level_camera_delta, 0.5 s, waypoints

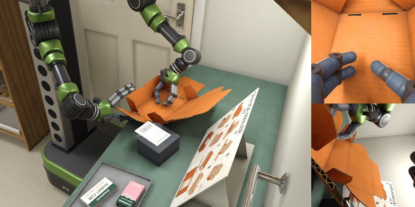R -78 792 991, 86 1 51, 1 -100 1, 126, tips 0 -77 144, 12 74 147, -12 74 147. L 49 885 1122, -30 70 -64, -77 21 60, 20, tips 0 19 145, 12 -18 146, -12 -18 146. Base. Camera 908, 1 62 78, 100 -2 0

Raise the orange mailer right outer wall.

R524483527514500488500t500505502i500500500m500500500 L498508500500500499509t500509503i500500500m500500500 B500500500
